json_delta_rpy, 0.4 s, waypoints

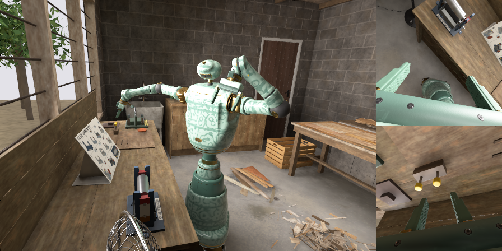R 342 -756 185, 24 -36 -90, 65 75 -12, 44. L 378 329 442, 40 -13 -91, 5 -99 16, 110. Base. Camera 1227 892 616, -71 -65 -27, -69 73 4

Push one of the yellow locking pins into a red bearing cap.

{"right": {"position": {"x": -25.4, "y": -61.6, "z": -19.2}, "rotation": {"roll": 4.2, "pitch": -4.2, "yaw": -14.0}}, "left": {"position": {"x": 0.3, "y": 0.0, "z": -0.1}}, "base": {"forward": 0.0, "left": 0.1, "turn_left": 0.0}}
